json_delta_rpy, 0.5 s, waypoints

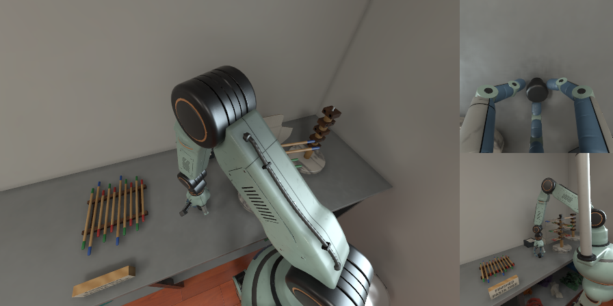R 371 184 32, 1 1 -100, 99 14 1, 42, tips 0 -29 147, 24 14 147, -25 15 147. Base. Head -22 50. Camera 39 181 766, 59 -24 -77, -38 -93 0

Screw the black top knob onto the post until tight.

{"arm": {"position": {"x": 0.0, "y": 0.0, "z": 0.1}, "grip": 0.13, "thumb": {"thumb_x": 0.0, "thumb_y": 6.4, "thumb_z": 0.0}, "index": {"index_x": -8.2, "index_y": -4.8, "index_z": -1.6}, "middle": {"middle_x": 7.0, "middle_y": -5.1, "middle_z": -1.7}}, "base": {"forward": 0.0, "left": 0.1, "turn_left": 0.0}}
